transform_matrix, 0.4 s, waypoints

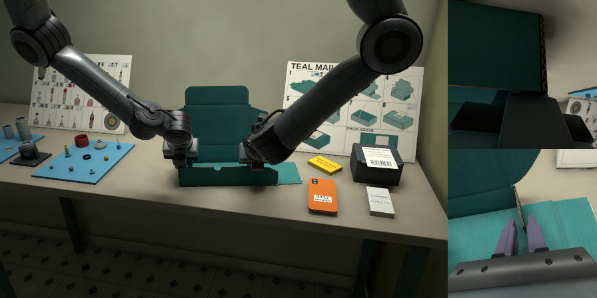R 250 -215 41, 75 -6 -66, -8 -100 0, 20. L 283 -6 25, 57 0 -82, 10 99 7, 28. Base. Camera -628 -66 543, 89 -6 -46, -8 -100 -2
right matrix: 0.660 -0.075 0.747 0.250 -0.049 -0.997 -0.057 -0.215 0.749 0.002 -0.662 0.041; gripper: 0.020
left matrix: -0.816 0.097 0.569 0.283 0.117 0.993 -0.001 -0.006 -0.566 0.066 -0.822 0.025; gripper: 0.028
base: 0.000 0.000 0.000

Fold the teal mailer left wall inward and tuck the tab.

right matrix: 0.660 -0.076 0.748 0.239 -0.049 -0.997 -0.058 -0.215 0.750 0.002 -0.661 0.050
left matrix: -0.803 0.080 0.590 0.286 0.078 0.997 -0.030 -0.006 -0.591 0.022 -0.807 0.032
